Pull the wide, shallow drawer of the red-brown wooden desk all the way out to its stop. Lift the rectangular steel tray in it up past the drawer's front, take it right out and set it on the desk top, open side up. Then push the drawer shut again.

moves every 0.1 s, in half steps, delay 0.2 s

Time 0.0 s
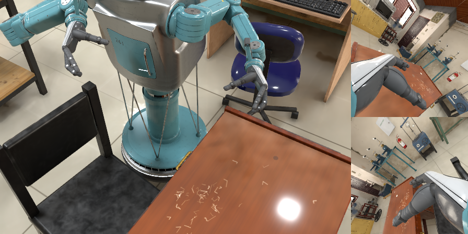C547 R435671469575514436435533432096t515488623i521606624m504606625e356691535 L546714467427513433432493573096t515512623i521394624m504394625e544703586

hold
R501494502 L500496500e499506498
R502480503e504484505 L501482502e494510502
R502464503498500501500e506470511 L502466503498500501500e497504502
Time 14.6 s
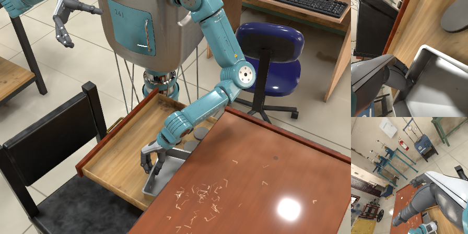C547 R435646469575514436435533432096t515488623i521606624m504606625e360668544 L473774442501591460591482462000t516459623i520446624m504448625e546717496

L443498540
L444490536
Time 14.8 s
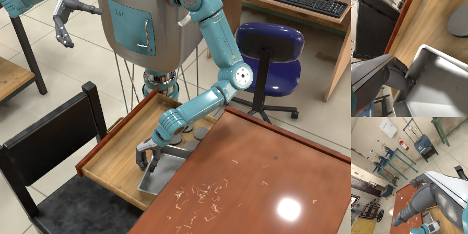C547 R435646469575514436435533432096t515488623i521606624m504606625e360668544 L468774446501591459591482462000t516459623i519446624m505448625e542719497

L451482531
L465464523
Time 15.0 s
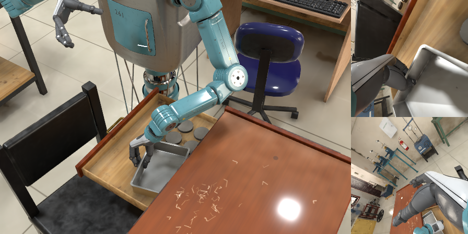C547 R435646469575514436435533432096t515488623i521606624m504606625e360668544 L462774450501591460591482462000t516459623i519446624m505448625e539721498

L478448517
L489432509
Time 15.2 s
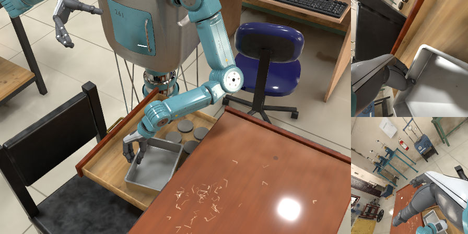C547 R435646469575514436435533432096t515488623i521606624m504606625e360668544 L457771453501591460591482462000t516459623i519446624m505448625e536722498

L495422504
L498418501e495490478
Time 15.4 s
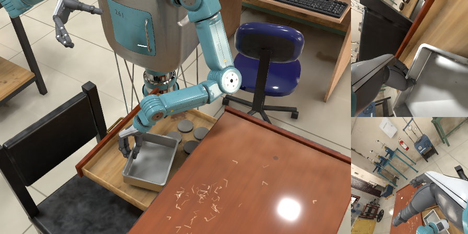C547 R435646469575514436435533431096t515488623i521606624m504606625e360668544 L455765455501591459591482462000t517459623i519446624m505449624e536721496

L500424500e491490479
L499442498
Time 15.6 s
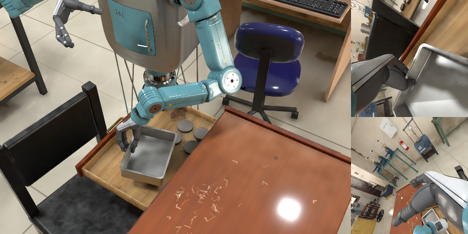C547 R435646469575514436435533431096t515488623i521606624m504606625e360668544 L454754455501591459591482462000t517459623i519446624m505449624e536720494

L499462498
L500482500
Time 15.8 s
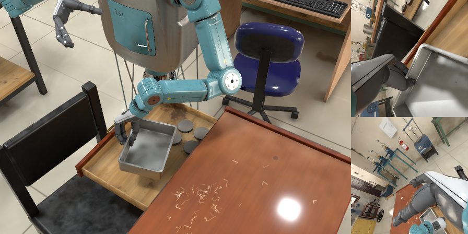C547 R435646469575514436435533431096t515488623i521606624m504606625e360667544 L454747455501591459591482462000t517459623i519446624m505449624e535719492

hold
Lt502467482
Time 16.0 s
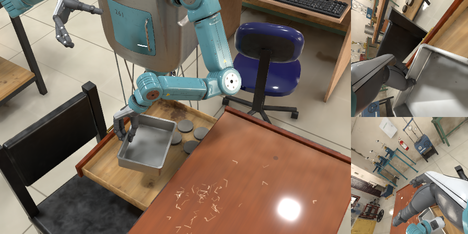C547 R435646469575514436435533432096t515488623i521606624m504606625e360668544 L454745455501591459591482462000t517459623i519446624m505449624e535718491

hold
L502500499499502498500
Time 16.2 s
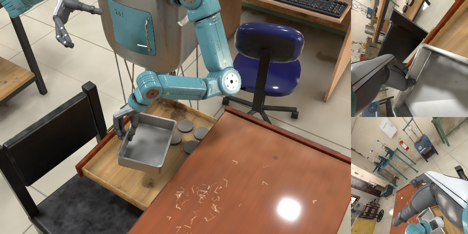C547 R435646469575514436435533432096t515488623i521606624m504606625e360668544 L454745455501591459591482462000t517459623i519446624m505449624e535718491

L511500489
L524500476499504498500
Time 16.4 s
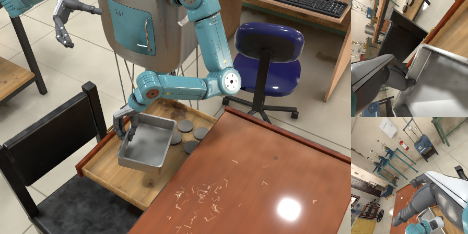C547 R435646469575514436435533432096t515488623i521606624m504606625e360667544 L454745455501591459591482461000t516459623i519446624m505449624e535718491

L545502457500506500500
L564504439500508500500
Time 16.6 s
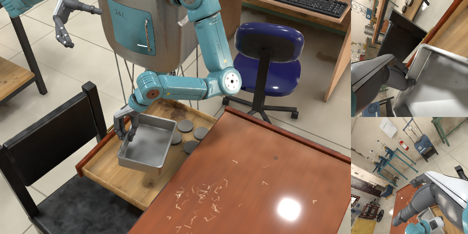C547 R435646469575514436435533432096t515488623i521606624m504606625e360667544 L456745453501591459590481461000t516459623i519446624m505449624e537717490

L576504425499510498500
L579504420499510498500t501468482e536470484
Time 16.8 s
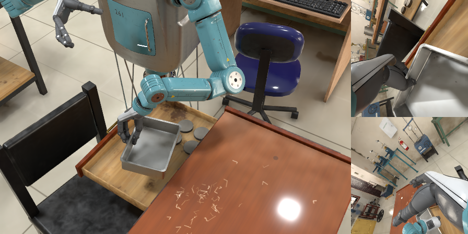C547 R435646469575514436435533431096t515488623i521606624m504606625e360667544 L463746446499591459589482457000t516459623i519446624m505449624e542714488

L581504418499510498500e526472485
L580504421499510498500
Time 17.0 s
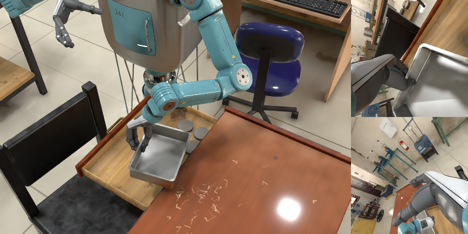C547 R435646469575514436435533431096t515488623i521606624m504606625e360668544 L470746439498591459587481455000t516459623i519446624m505449624e546710487

L580504421499510498500
L579508425500510497500
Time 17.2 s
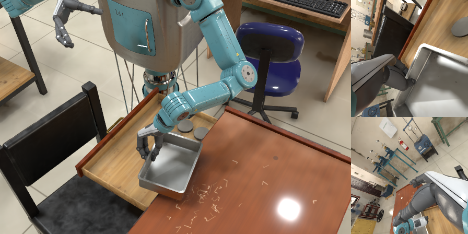C547 R435646469575514436435533431096t515488623i521606624m504606625e360667544 L481747429496591459585481451000t516459623i519446624m505449624e548707485

L569516435500508497500
L557524450498504497500
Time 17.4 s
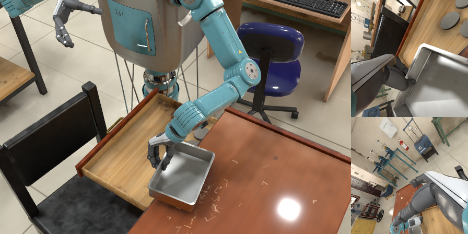C547 R435646469575514436435533432096t515488623i521606624m504606625e360667544 L489748420495591460583482447000t516459623i519446624m505449624e549704482

L539532469
L525530483
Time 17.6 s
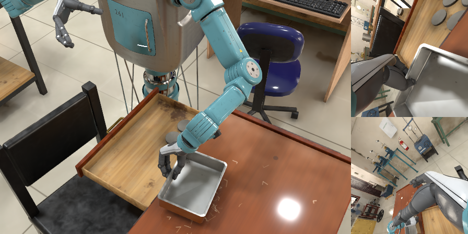C547 R435646469575514436435533432096t515488623i521606624m504606625e360668544 L494750416494591460582482446000t516459623i519446624m505449624e548703480

L511524491
L503514498
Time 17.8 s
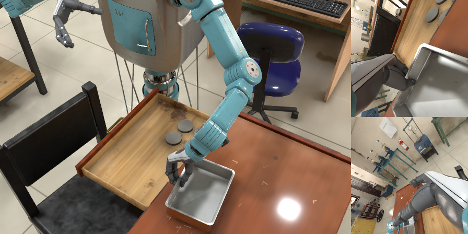C547 R435646469575514436435533432096t515488623i521606624m504606625e360668544 L499754412494591459582481446000t516459623i519446624m505449624e548703480

Lt500468483
hold
